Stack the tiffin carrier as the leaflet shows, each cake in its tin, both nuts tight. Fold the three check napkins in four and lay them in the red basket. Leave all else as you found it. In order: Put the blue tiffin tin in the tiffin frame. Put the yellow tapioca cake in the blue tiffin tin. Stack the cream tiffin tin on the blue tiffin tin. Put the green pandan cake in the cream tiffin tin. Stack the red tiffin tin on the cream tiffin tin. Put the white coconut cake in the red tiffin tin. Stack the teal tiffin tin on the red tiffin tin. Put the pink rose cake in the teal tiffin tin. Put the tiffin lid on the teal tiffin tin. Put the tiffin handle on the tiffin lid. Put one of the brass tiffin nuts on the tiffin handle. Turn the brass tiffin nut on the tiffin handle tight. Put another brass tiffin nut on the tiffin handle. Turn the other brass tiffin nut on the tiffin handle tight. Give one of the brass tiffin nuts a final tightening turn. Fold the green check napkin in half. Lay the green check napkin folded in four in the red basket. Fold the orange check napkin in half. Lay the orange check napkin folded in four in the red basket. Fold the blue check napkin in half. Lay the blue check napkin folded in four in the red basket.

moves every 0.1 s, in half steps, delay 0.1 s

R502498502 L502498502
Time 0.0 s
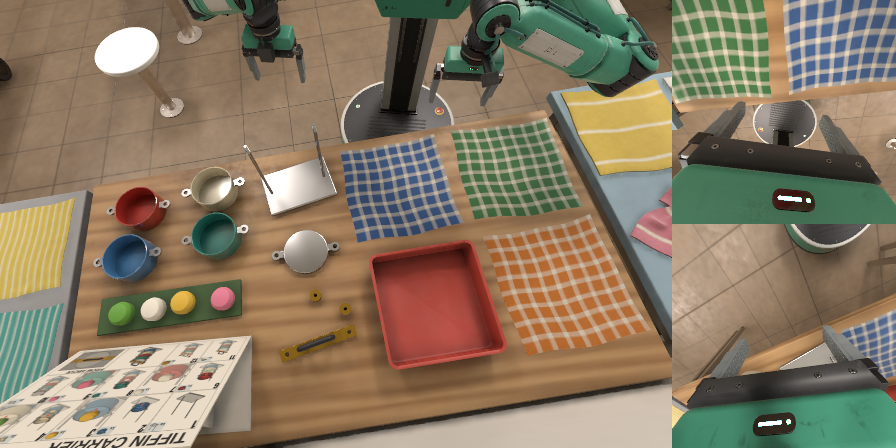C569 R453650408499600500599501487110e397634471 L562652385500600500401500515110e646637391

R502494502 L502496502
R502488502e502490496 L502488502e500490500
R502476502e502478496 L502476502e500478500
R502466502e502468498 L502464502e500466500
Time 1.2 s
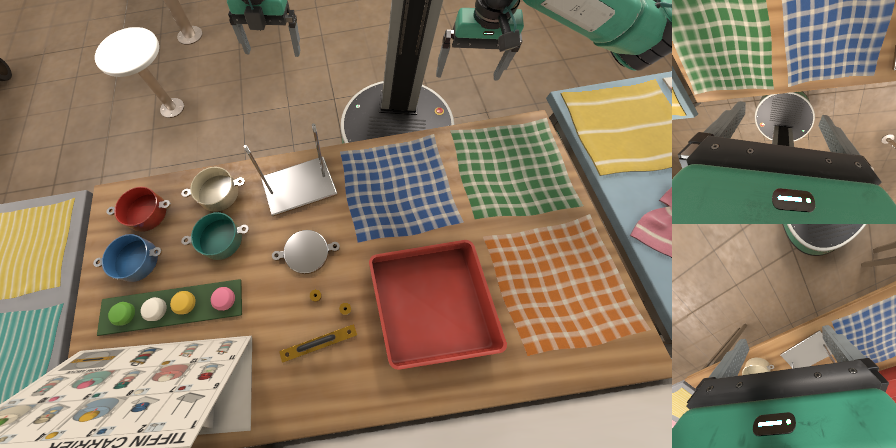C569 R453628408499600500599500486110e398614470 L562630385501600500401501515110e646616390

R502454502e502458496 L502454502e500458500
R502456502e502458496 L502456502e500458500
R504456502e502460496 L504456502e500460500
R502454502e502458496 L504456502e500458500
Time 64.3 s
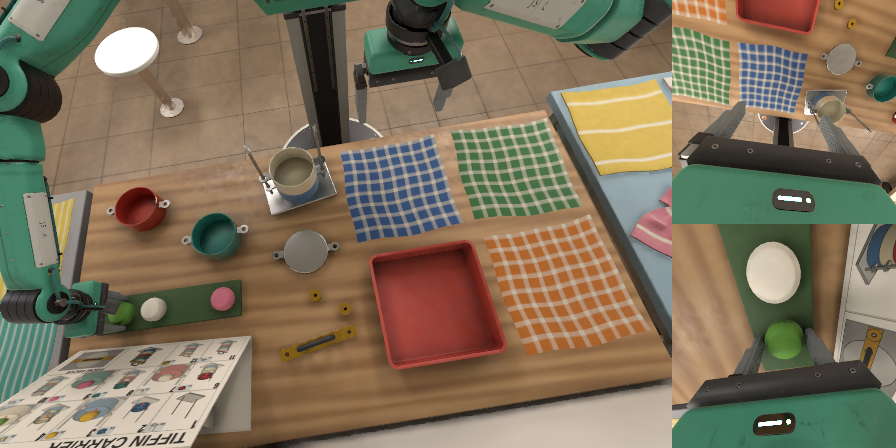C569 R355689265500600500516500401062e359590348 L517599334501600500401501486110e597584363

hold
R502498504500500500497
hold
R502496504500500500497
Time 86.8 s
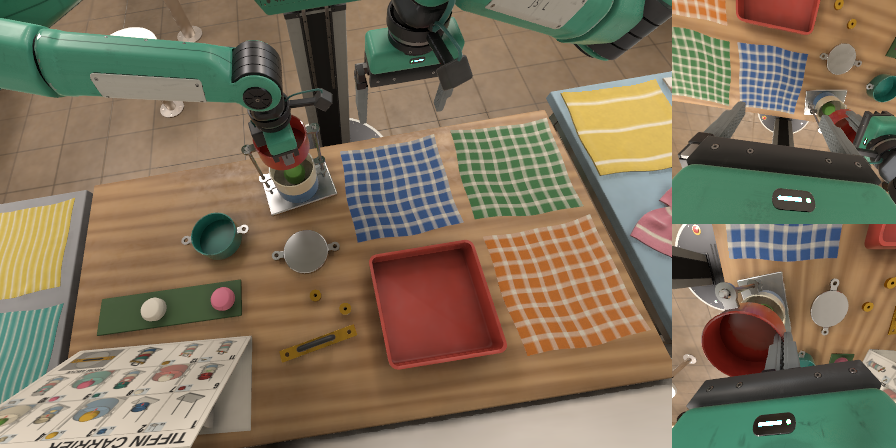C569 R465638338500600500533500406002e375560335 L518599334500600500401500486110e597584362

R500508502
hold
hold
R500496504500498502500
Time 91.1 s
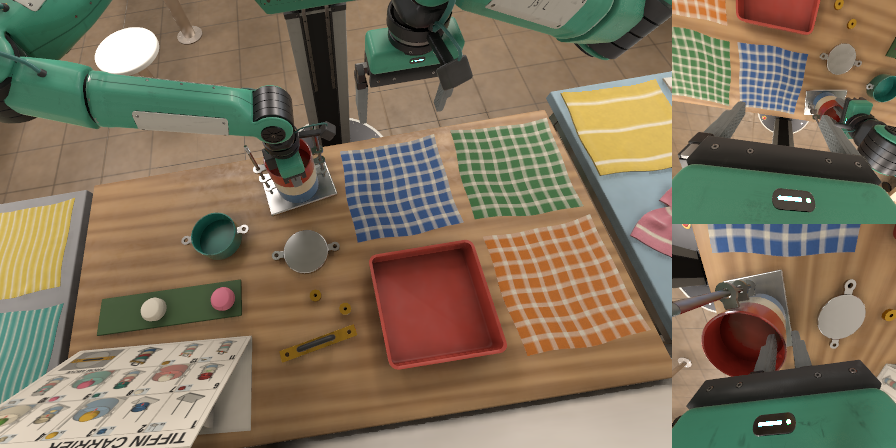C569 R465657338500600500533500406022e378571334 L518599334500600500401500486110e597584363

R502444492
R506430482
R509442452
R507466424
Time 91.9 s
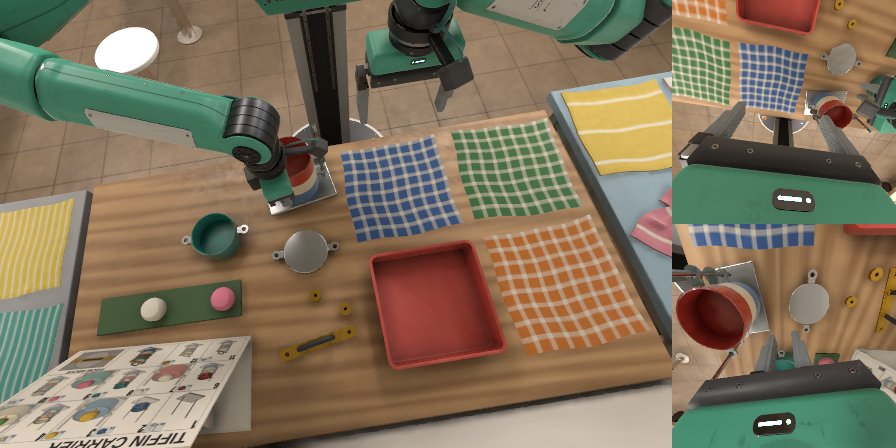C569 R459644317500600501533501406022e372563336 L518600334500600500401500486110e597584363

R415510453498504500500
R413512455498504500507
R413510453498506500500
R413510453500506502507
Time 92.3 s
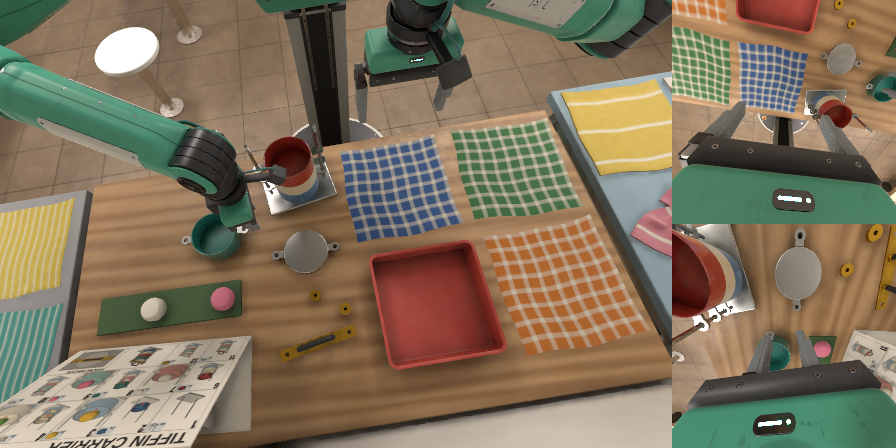C569 R441647306500600500530500405036e360564343 L518599334500600500401500486110e597584363

R413510455500506502500
R415510455500506500508e468502524 Le502500500
R415510455498508500500
R415508455498508500507
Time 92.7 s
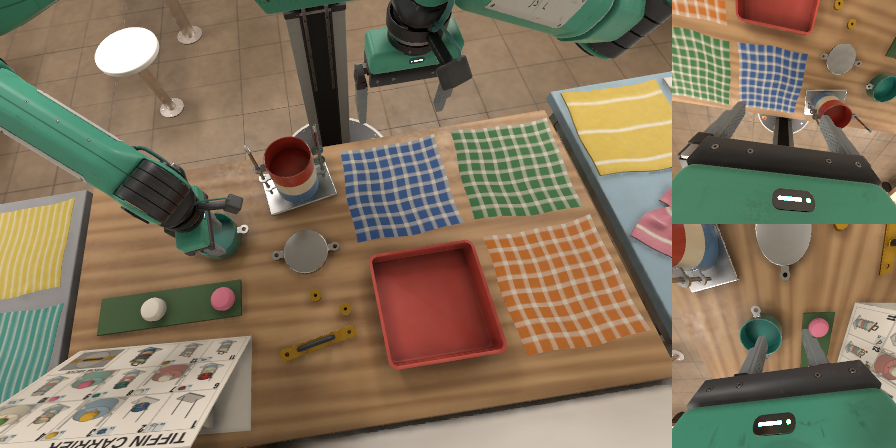C569 R423649296500600500526500403051e353565349 L518599334500600500401500486110e597584363

R415510457500506500500
R415510455500506500507
R415510455498506502500
R417508455498508502508
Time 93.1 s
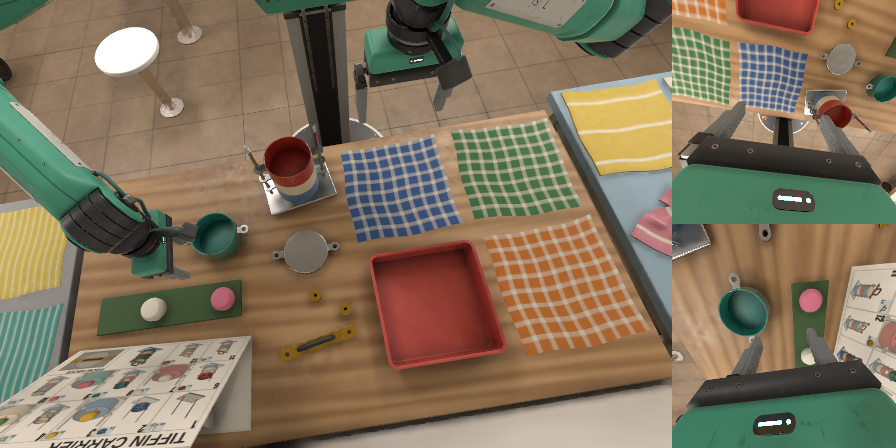C569 R403652286500600500521500402073e348567354 L517599334500600500401501486110e597584363

R415510455e496504504
R417512455500506500500e502506498
R419518455e506510496
R423528457498504502500
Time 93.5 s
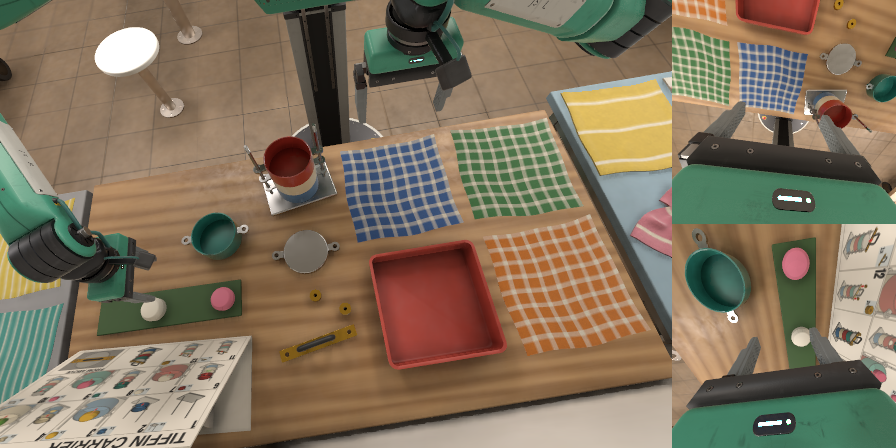C569 R386656276500600500517500401073e347569355 L517599334501600500401501486110e597584363

R435546461
R448564465
R462568473
R476564478
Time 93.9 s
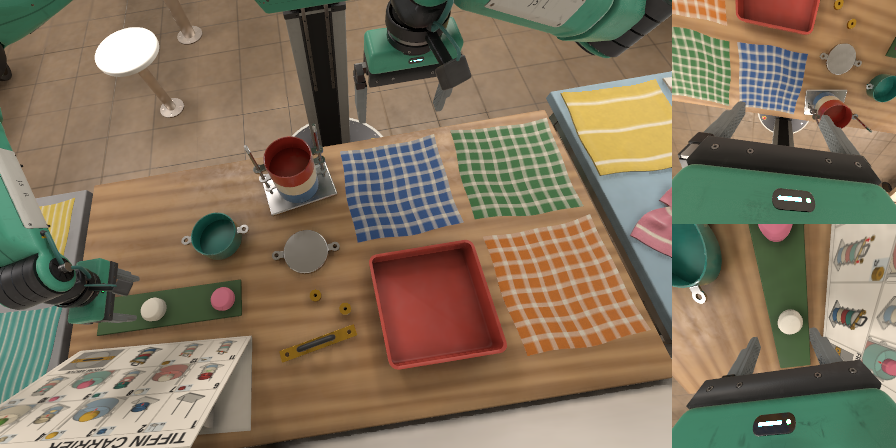C569 R376667269500600500516500401073e351575351 L517599334501600500401501486110e597583363

R486546488
R494528494
hold
R502502502
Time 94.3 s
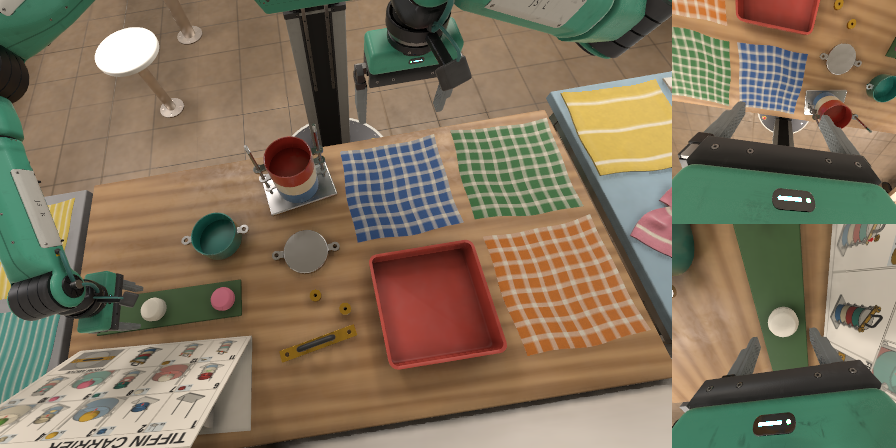C569 R374675267500600500516500401073e354580349 L517599334501600500401501486110e597583363

hold
R502498502500500500500
hold
hold
R502502504
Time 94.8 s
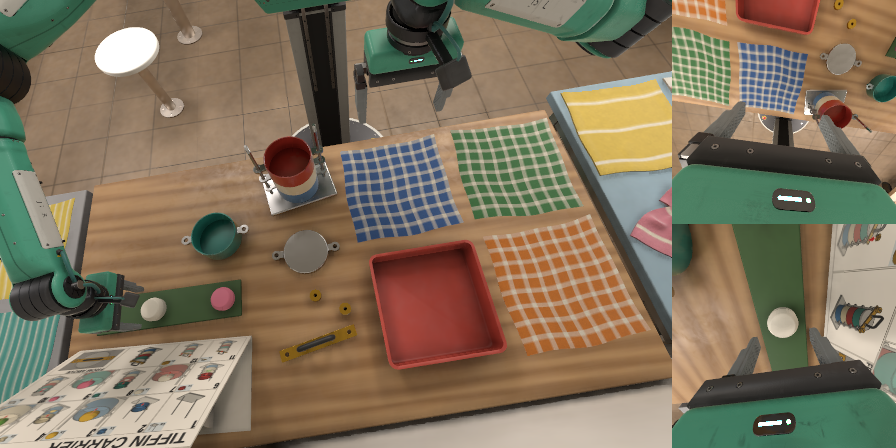C569 R374675267500600500516500401073e354580349 L517599334501600500401501486110e597583363

R504508504
R504520504
R504528504
R504536504
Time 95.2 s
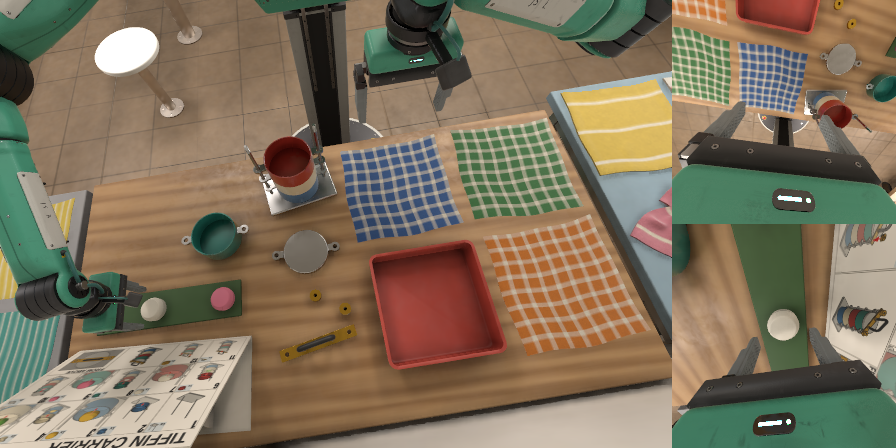C569 R374678267500600500516500401073e355582349 L517599334501600500401501486110e597583363

R504536504
R504534504500500500500
R502528504
R502520502
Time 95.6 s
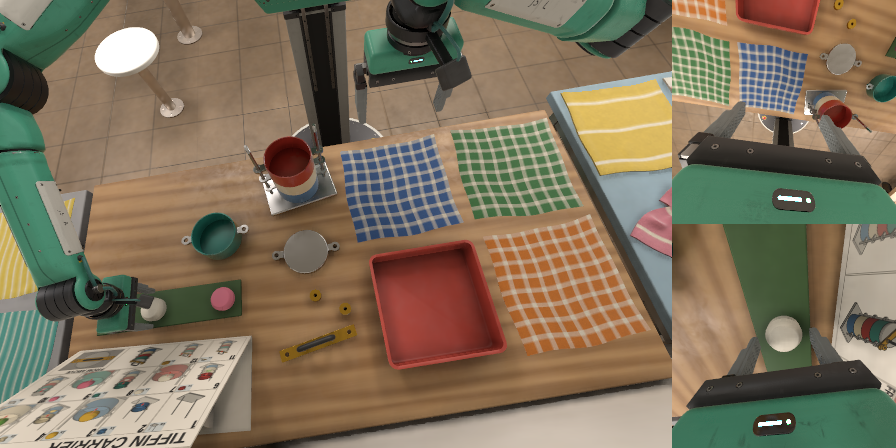C569 R375686267500600500516500401073e358587348 L517599334501600500401501486110e597583363

R502510502500500500500
hold
hold
hold
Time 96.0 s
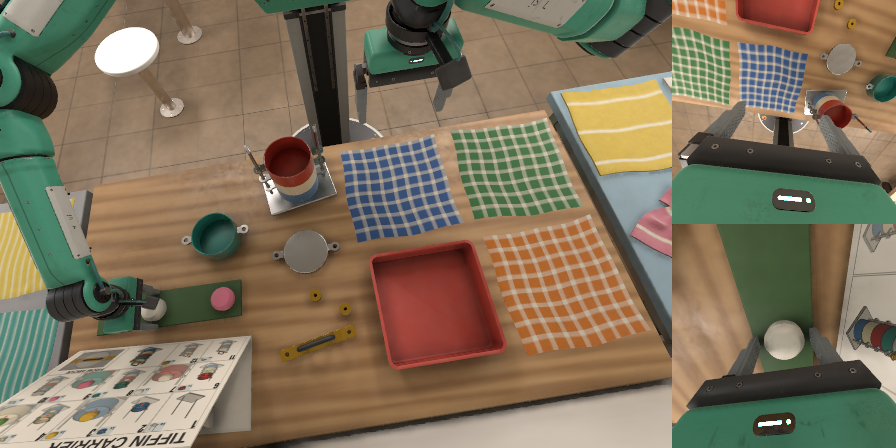C569 R375688267500600500516500401073e359588347 L517599334501600500401501486110e597583363

hold
hold
R502496504
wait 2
R502496502
hold
R502496502500500500497
R502496502500500500496
R502496502500500500497
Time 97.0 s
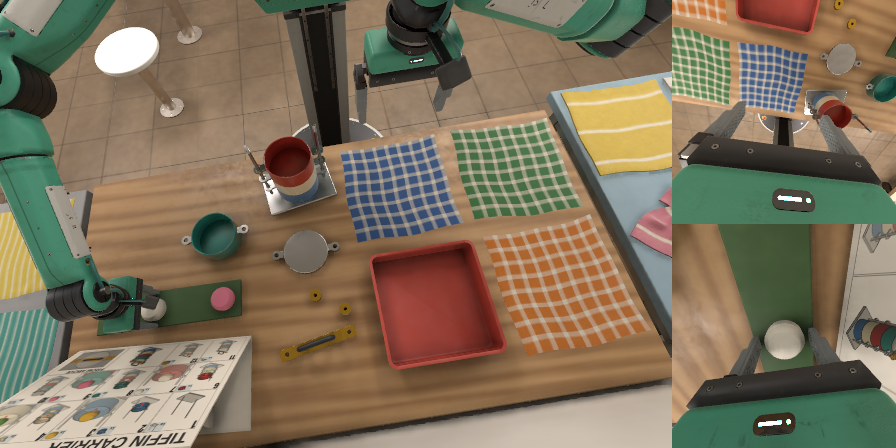C569 R375688267500600500516500401069e359588347 L517599334501600500401501486110e597583363

hold
R500498504500500500497
hold
R500496504500500500497
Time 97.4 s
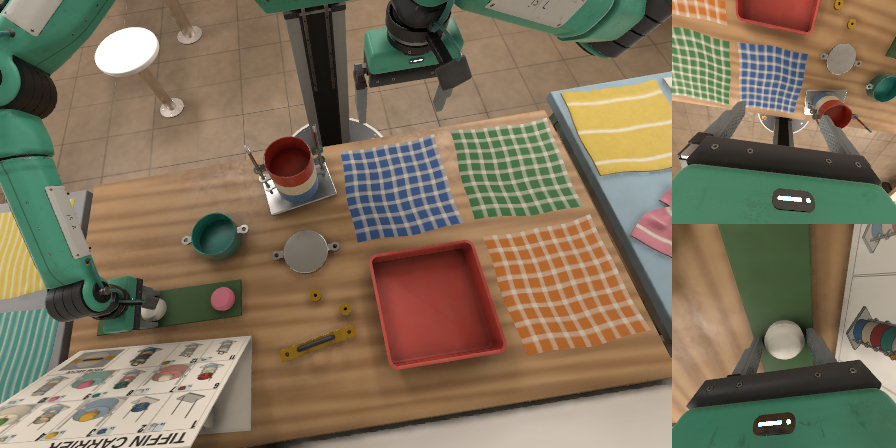C569 R375688267500600500516500401064e359588347 L517599334501600500401501486110e597583363

R502496502
R502496502498500500497
hold
R502496502500500500497
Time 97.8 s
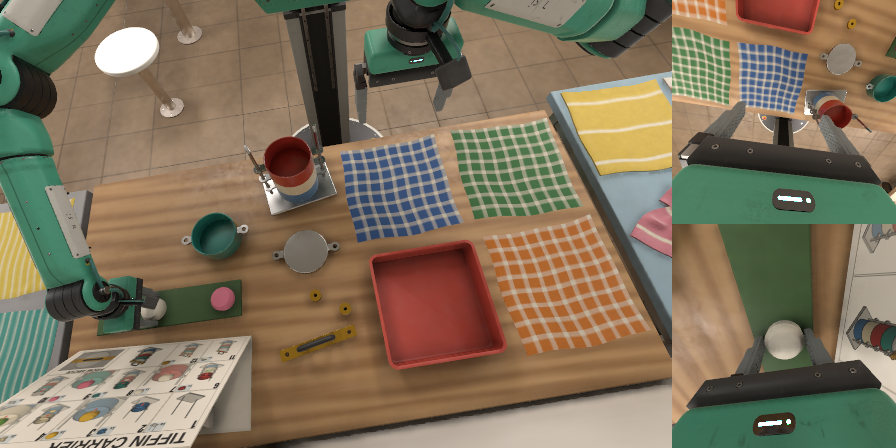C569 R375688267500600500516500401058e359588348 L517599334501600500401501486110e597583363

hold
R502498502500500500497
hold
hold
hold
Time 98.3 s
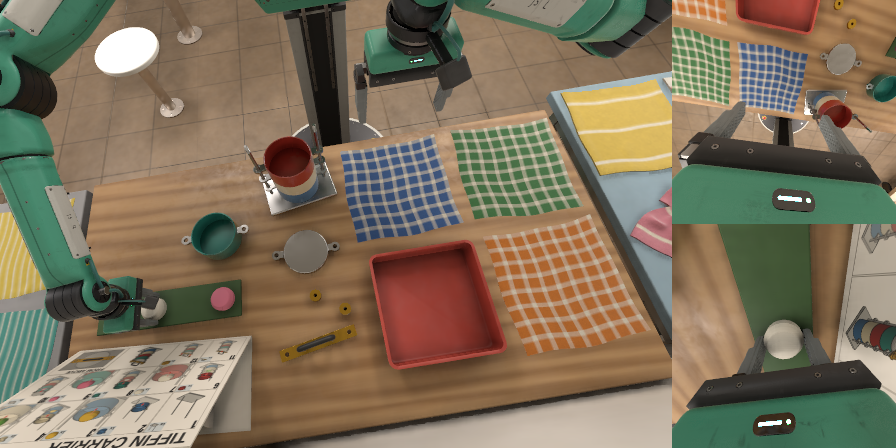C569 R375688267501600500516500401055e359588347 L517599334501600500401501486110e597583363

hold
R500484504
R502466504
R508440504
R516422510e480454504
R534416522
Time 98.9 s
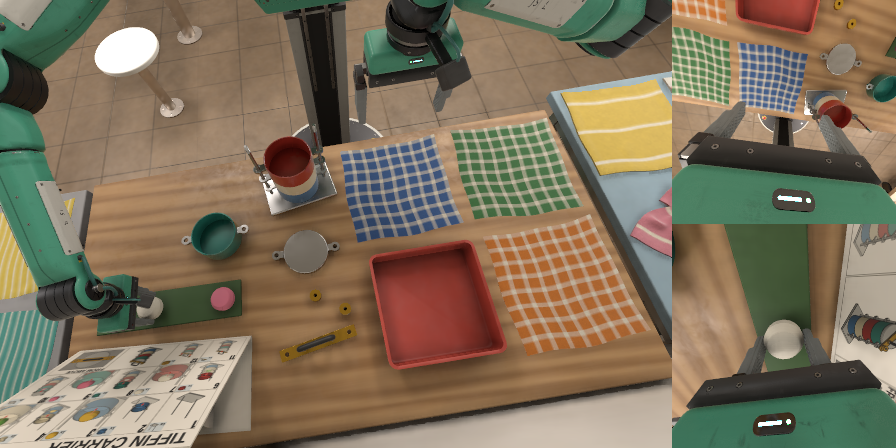C569 R375680268500600500516500401055e355581349 L517599334501600500401501486110e597584363

R556428533
R573448543500502500500
R581464547500506500500
R585470551502510500500
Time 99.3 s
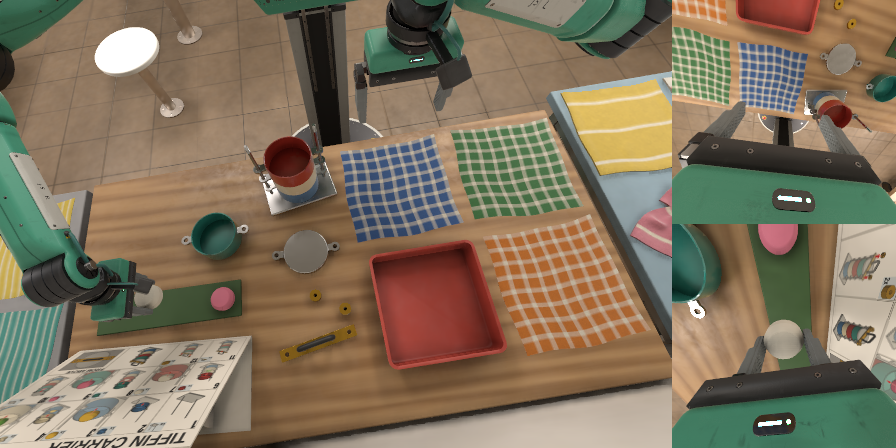C569 R387667275500600499515499401055e350574352 L517599334501600500401501486110e597584363

R585472549502514500500
R585472549500518500500
R587472551500522500500e514484486
R585472551500522500500e518484484
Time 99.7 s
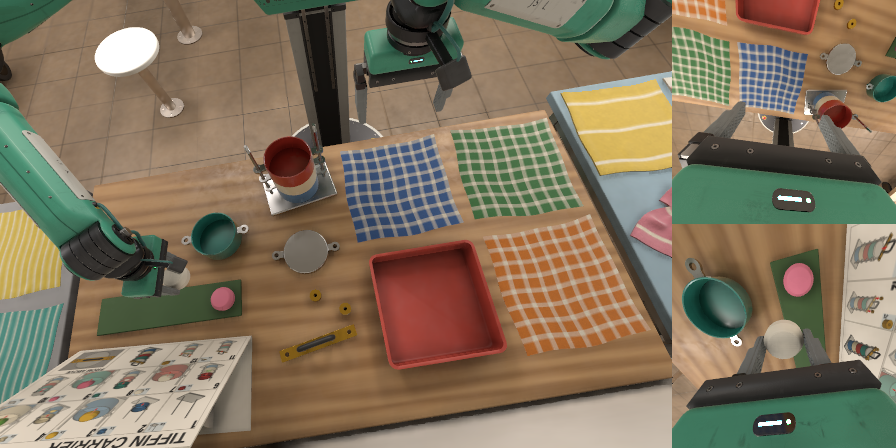C569 R406662286500600500502500400055e351570351 L517599334501600500401501486110e597584362

R587472549500522500500e524488480
R587470549500524500500e524488480
R585474551502524500500e530492476
R585472549502524500500
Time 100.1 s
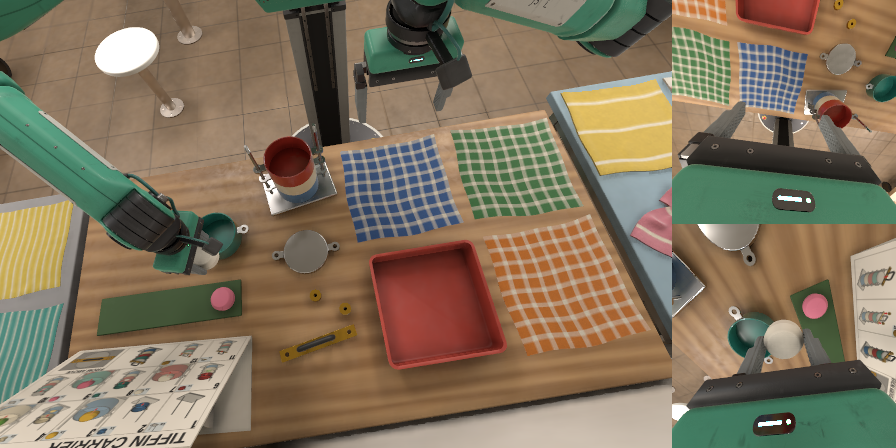C569 R422657294499600499487499401055e355568347 L517600334501600500401501486110e597584363

R587472549500524498500
R585474551500522500500
R585472551500520500500
R587472551500516500500e548490467
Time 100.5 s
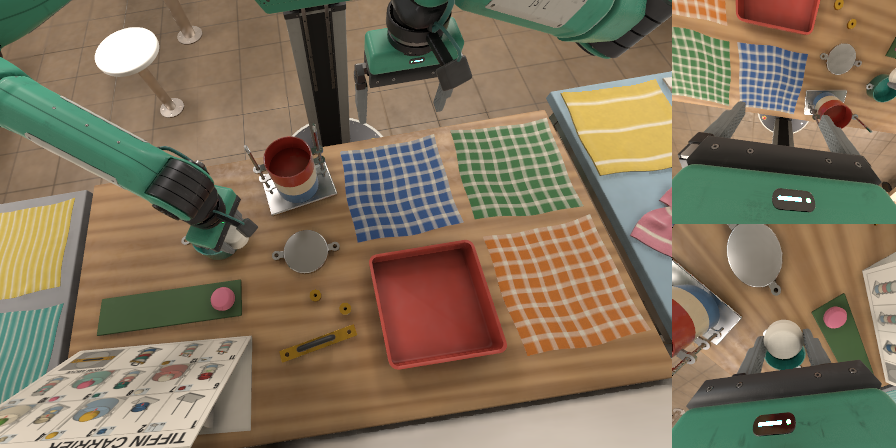C569 R439652304499600500471500404055e362566342 L517599334501600500401501486110e597584363

R585472553500512500500e552488469
R579472557e550488471
R571476565500502500500e546492475
R561476575
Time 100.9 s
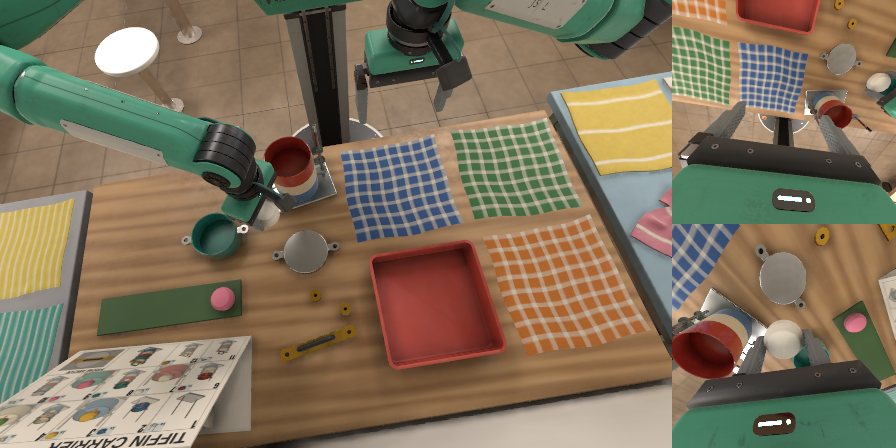C569 R456646315499600500464499407055e372563337 L518599334500600500401500486110e597583363

R545482585
R523486594
R505490598
R489496598e492502504
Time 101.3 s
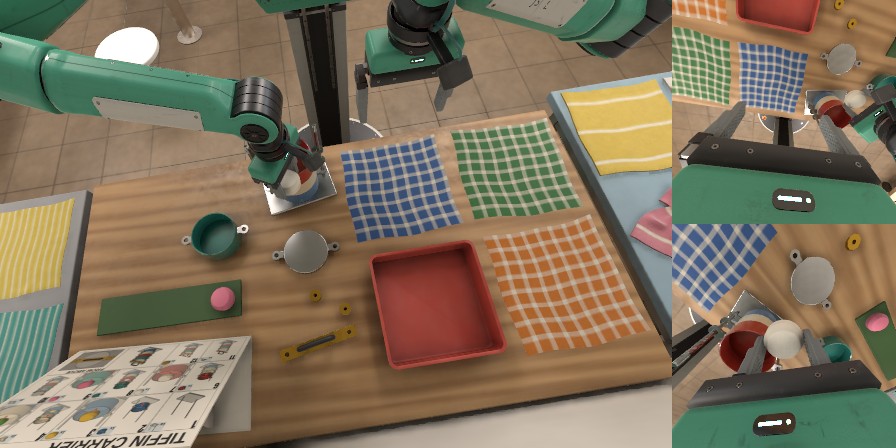C569 R464643333499600499464499407055e375563335 L518600334500600500401500486110e597584363

R481502596e492500504
R483520576502500500500
R489536552
R494542528
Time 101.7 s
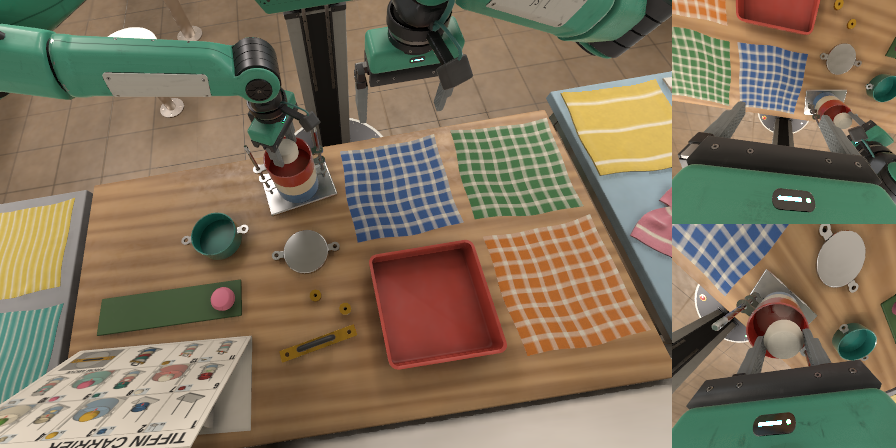C569 R461646350499600500464499407055e374566335 L518599334500600500401500486110e597584363

R498528510
R500514502
hold
hold
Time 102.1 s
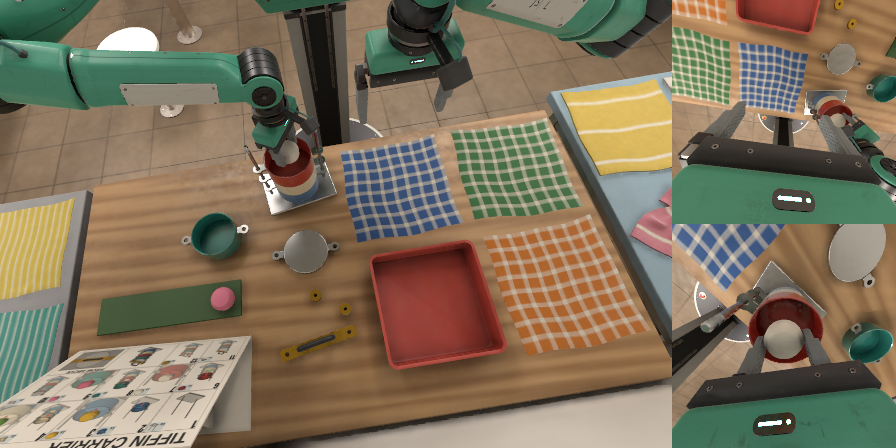C569 R460651352499600500464500407055e374568335 L518600334500600500401500486110e597583363

hold
hold
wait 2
R498500500
hold
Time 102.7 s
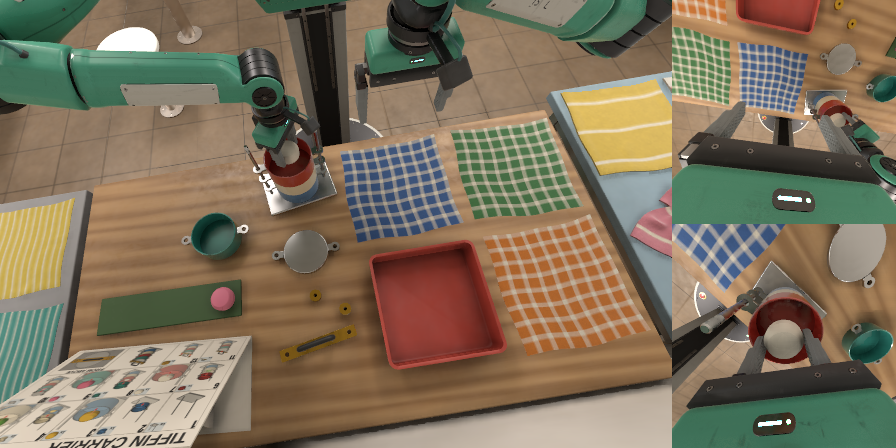C569 R460651352499600500464500407055e374568335 L518599334500600500401500486110e597583363

R500500502
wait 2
R500500502
R498504502
R498510502
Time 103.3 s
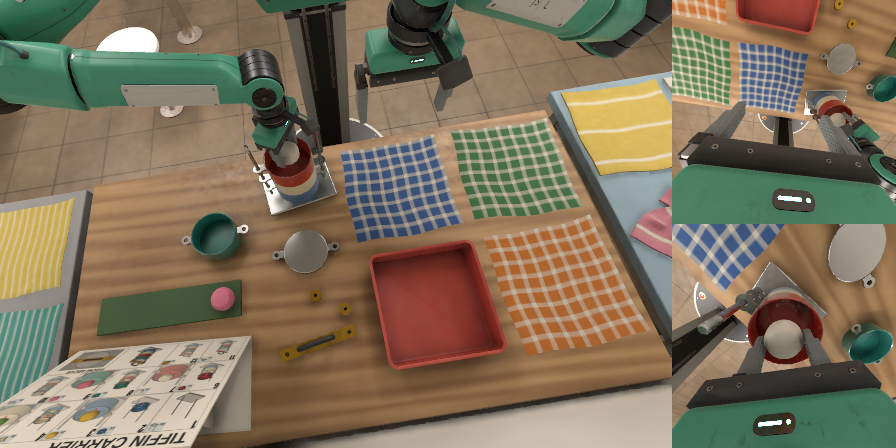C569 R460652351499600500464500407055e374569335 L518599334500600500401500486110e597583363

R500510502
R500510504
R500510504
R500510502
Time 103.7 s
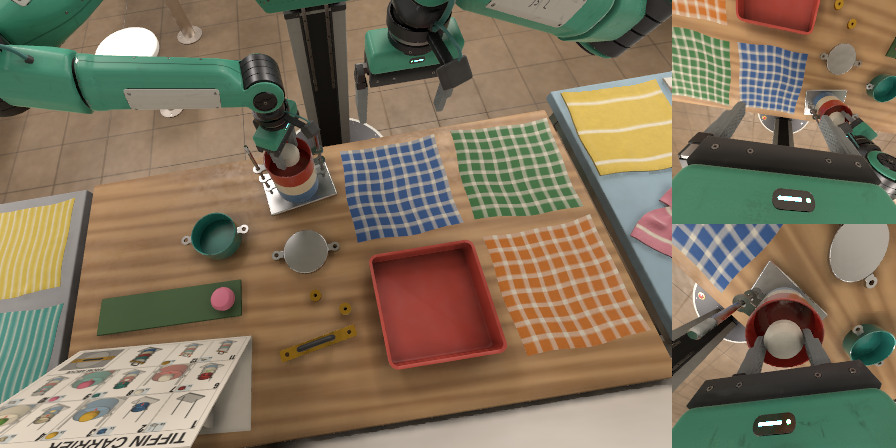C569 R460654352499600500464500407055e374571335 L518599334500600500401500486110e597583363

R500510502
R500510502
R500510502
R500510502
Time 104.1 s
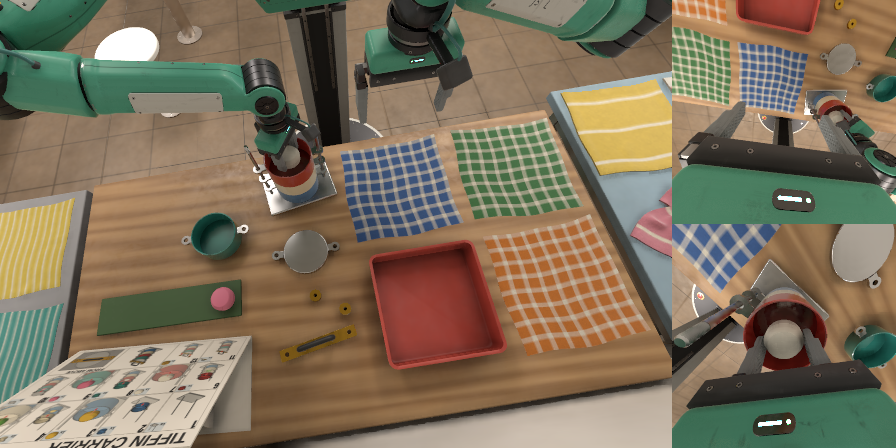C569 R460657352499600500464500407055e375572335 L518599334500600500401500486110e597583363

R500510502
R500510502
R500510502
R500510502
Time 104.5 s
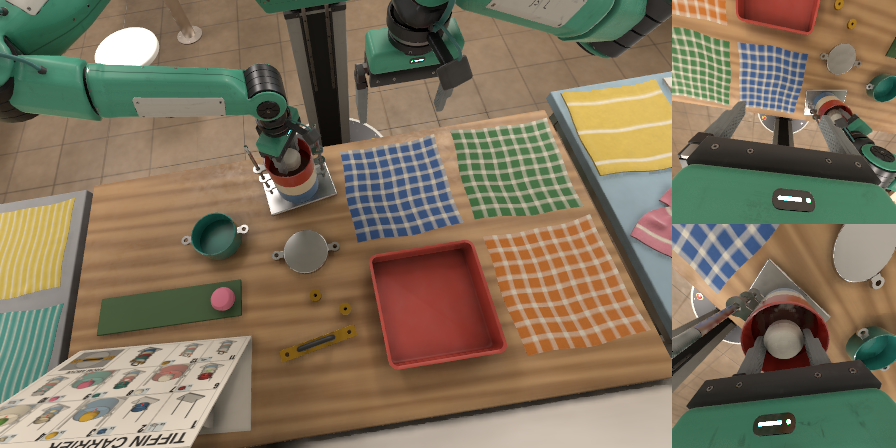C569 R460659351499600500464500407055e375574335 L518599334500600500401500486110e597583363

R500510502
R500510502
R500510502e504502498
R500510502e502502498
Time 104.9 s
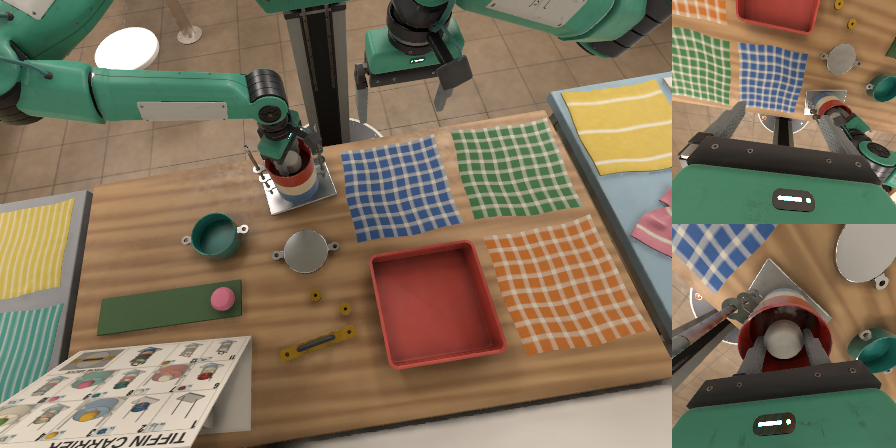C569 R460662351499600500464500407055e375575335 L518599334500600500401500486110e597584363

R500508502e504502498
R500510502
R500510502
R500498502
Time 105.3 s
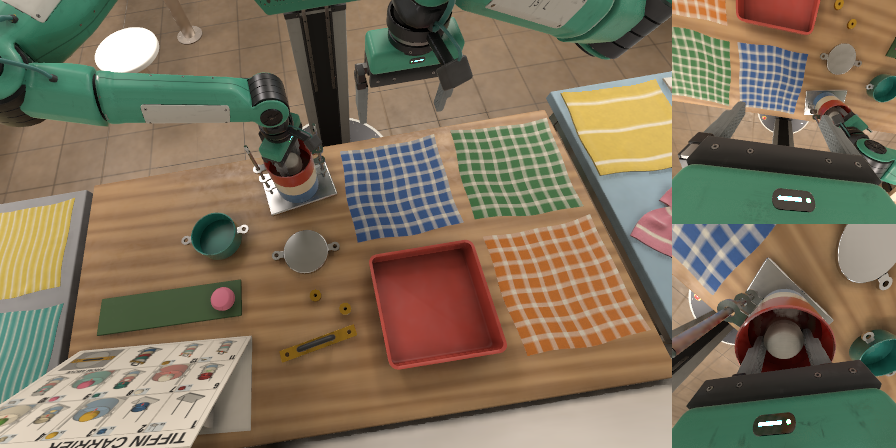C569 R460663351499600500464500407055e376575335 L518599334500600500401500486110e597584363

hold
hold
hold
hold
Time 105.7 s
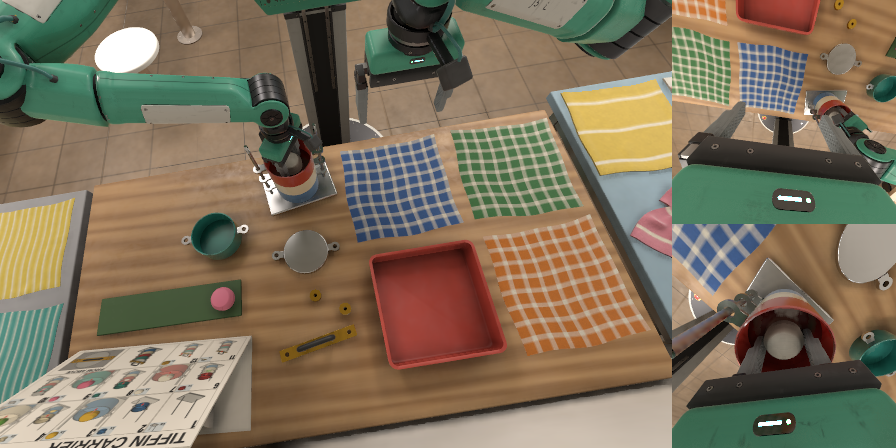C569 R460663351499600500464500407055e376576335 L518600334500600500401500486110e597584363

hold
R500498502500500500509
hold
hold
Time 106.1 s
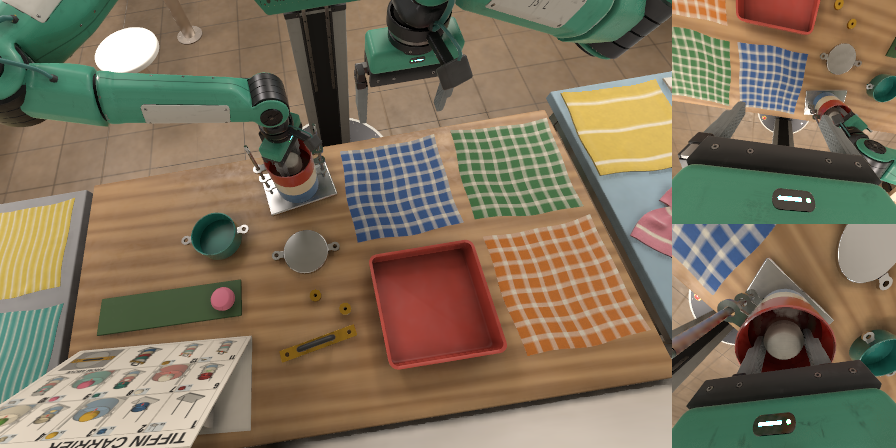C569 R460663352499600500464500407064e376575335 L518599334500600500401500486110e597584363

hold
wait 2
R500484502
R500466502
R500440502
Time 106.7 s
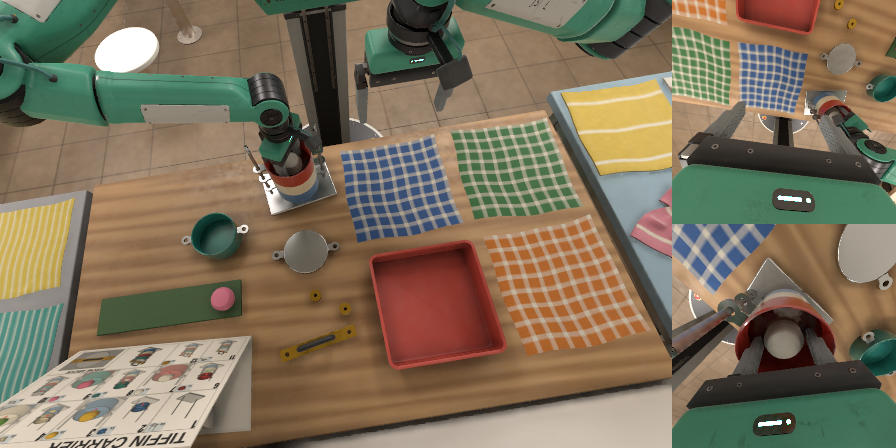C569 R460661351499600500464500407064e375574335 L518599334500600500401500486110e597584363

R500418504
R500400502e488438504 Le500500500
R500396500e486432506
R494396494
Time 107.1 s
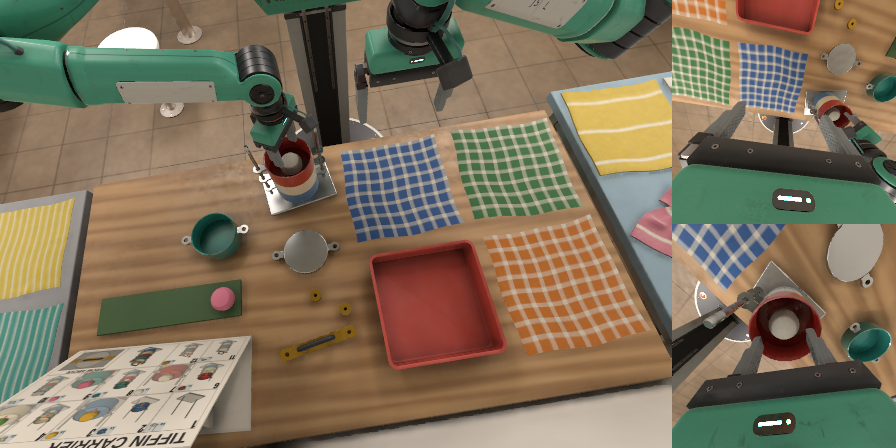C569 R460644352499600500464500407064e372562336 L518599334500600500401500486110e597584363

R486404486500500500495
R466426466500498500500
R447446447500494500496
R433472433500490500500
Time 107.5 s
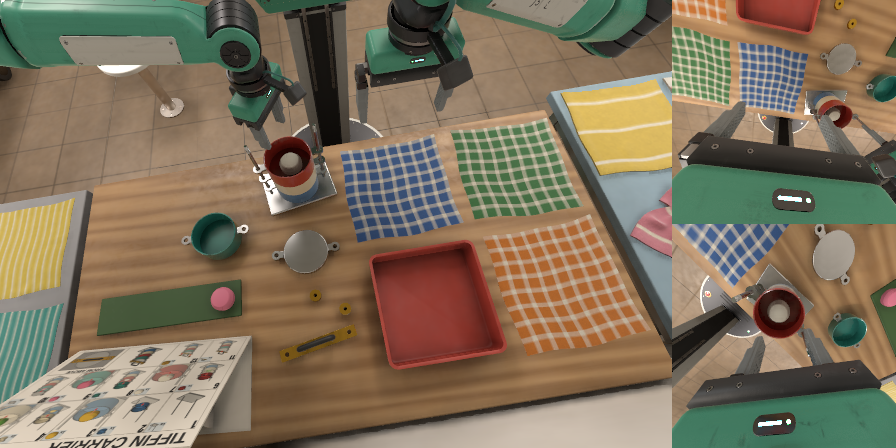C569 R455627346500600500465500406054e363554343 L518600334500600500401500486110e597584363

R429490429500484500496
R427500427500480500500
R429500429500478502496e455504539
R429498429498478502500e464500534
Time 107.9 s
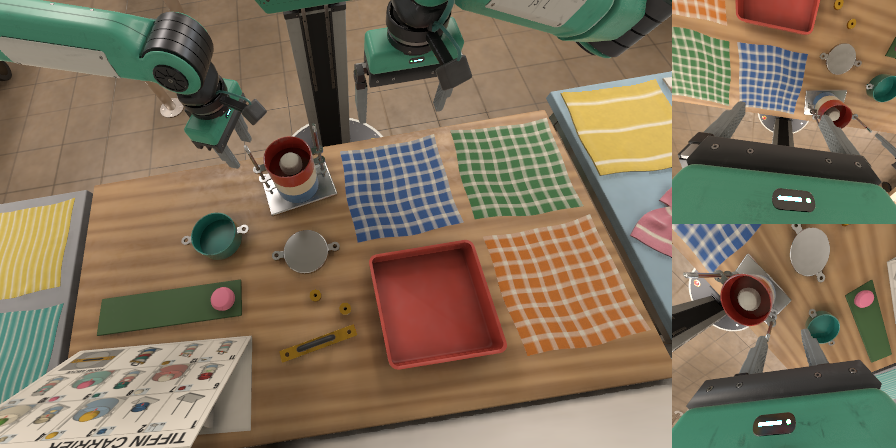C569 R440624331500600500477500403046e350555352 L517599334500600500401500486110e597584363

R431498429498478500496
R429498427498476500500
R429502429500476500496
R431512429500476500500
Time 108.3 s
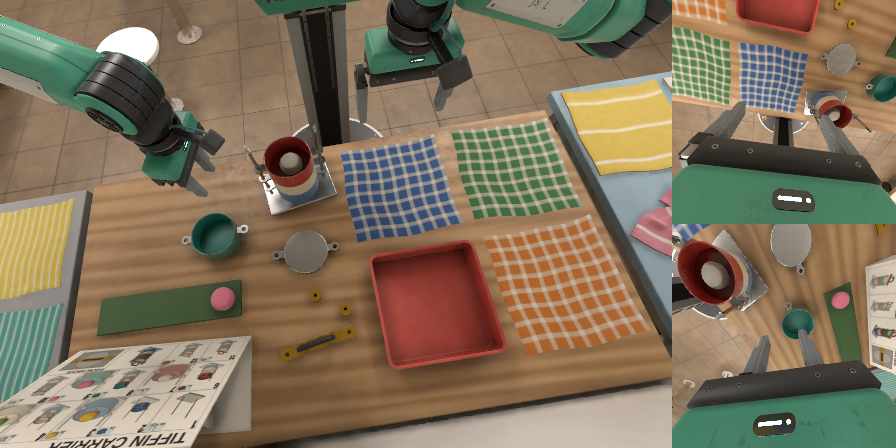C569 R425624316500600500493500400038e343557359 L518599334500600500401500486110e597584363

R433528433498478502496
R445552445498478502500
R459572459498478500496e506520492
R476590476498480500500
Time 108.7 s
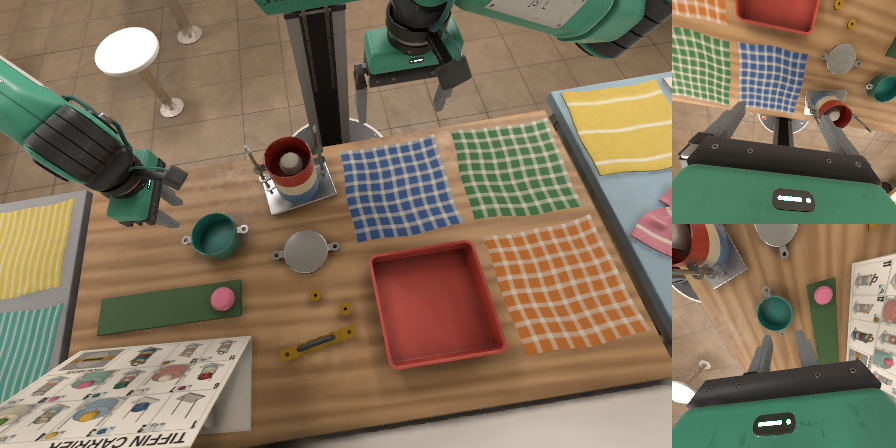C569 R413632303500600500509500400030e342561360 L517599334501600500401501486110e597584363

R490596488498486500500
R498600500500492500500
R500600502
R502592504498498500500
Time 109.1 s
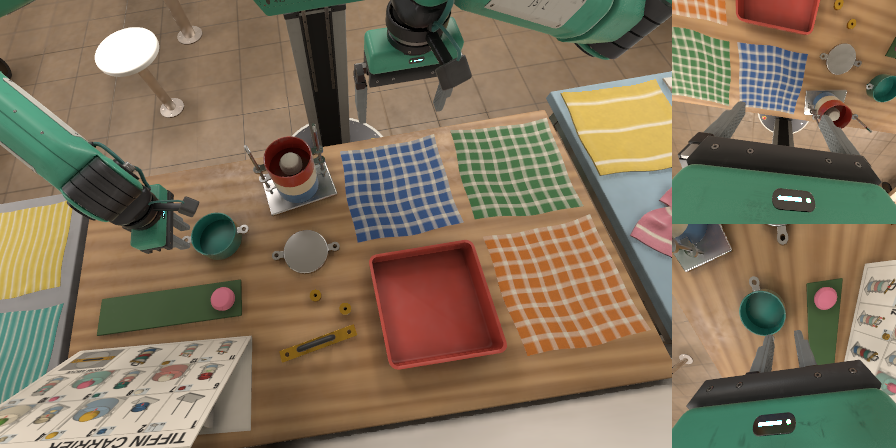C569 R410653300500600501518501402030e344568357 L517599334501600500401501486110e597584362

R502576504
R502552504e516520486
R500532502e514512488
R502514502e508502492
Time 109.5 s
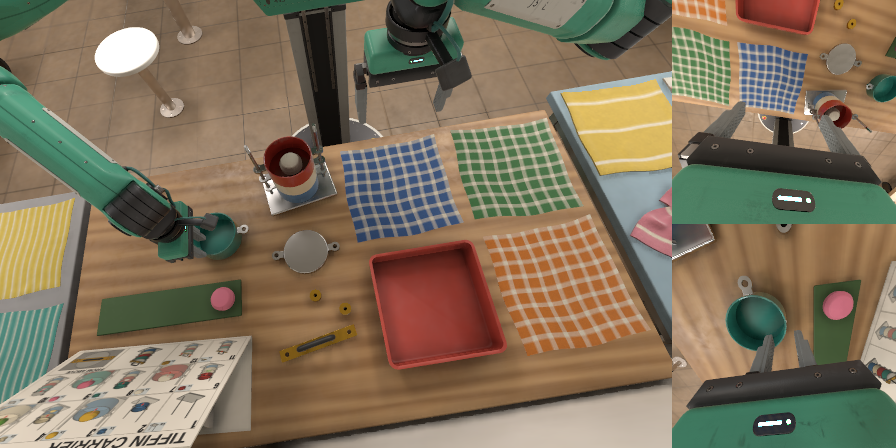C569 R410668300500600500519500402030e347573355 L517599334501600500401501486110e597584363

Re506502494
hold
hold
R502504502500500500497
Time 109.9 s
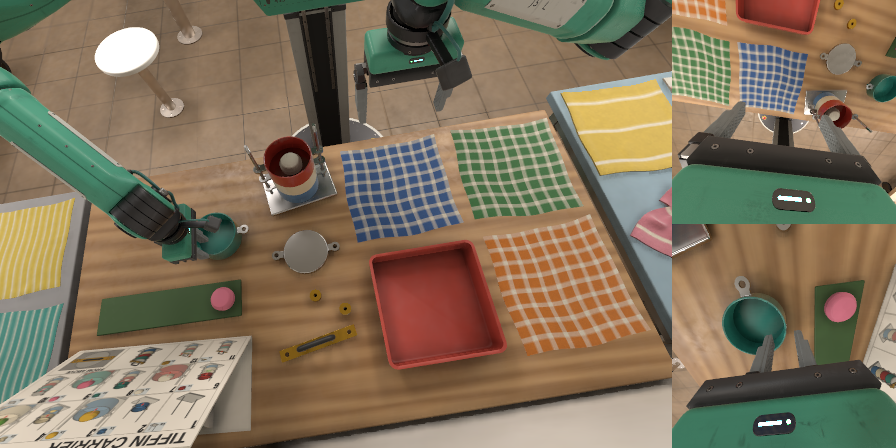C569 R410669300500600500519500402030e347573355 L517599334500600500401501486110e597584362

R504510502500500500492
R508522500500500502500
R508532500
R508540502
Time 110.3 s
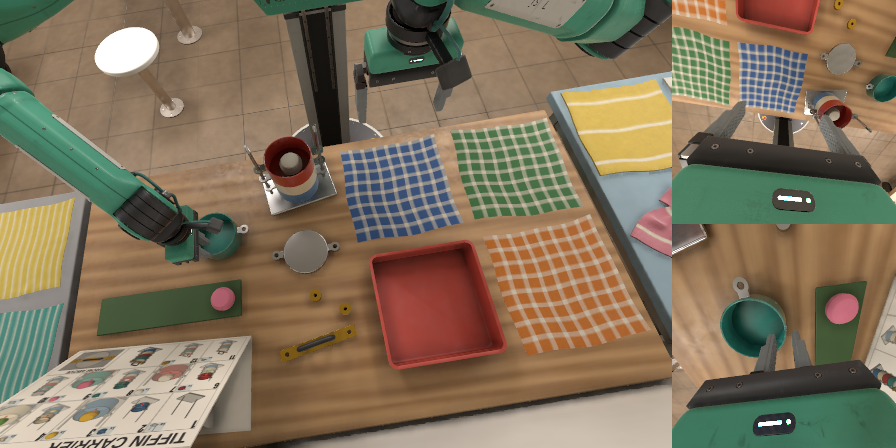C569 R411672300500600500519500402022e349575353 L517599334501600500401501486110e597584363

R506542502
R504536502
R502532502
R502522502
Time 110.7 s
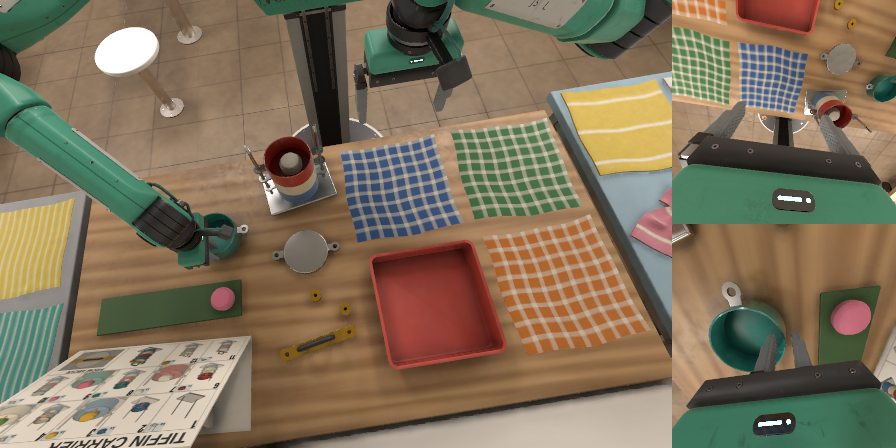C569 R412682299500600500518500402022e351579351 L517599334501600500401501486110e597584362

R502514502
hold
hold
hold
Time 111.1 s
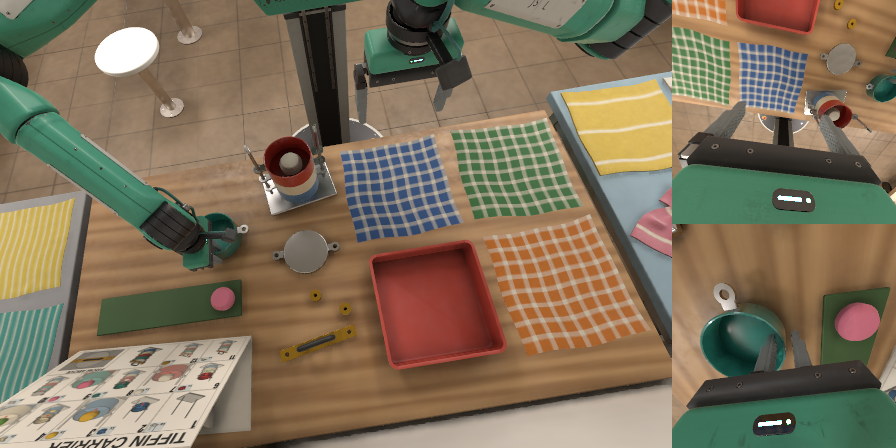C569 R412684299500600500519500402022e352580351 L518599334501600500401501486110e597584362

hold
R500498502500500500478
hold
hold
hold
